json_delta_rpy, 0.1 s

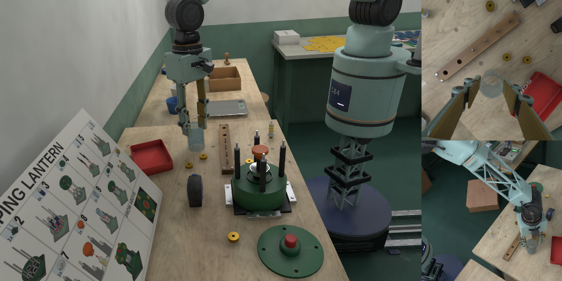R 832 140 86, 0 0 -100, 90 44 0, 57. Base. Camera 1049 998 525, -26 -83 -49, -94 33 -6

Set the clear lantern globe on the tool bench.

{"arm": {"position": {"x": -0.4, "y": 0.1, "z": 0.1}, "grip": 0.42}}
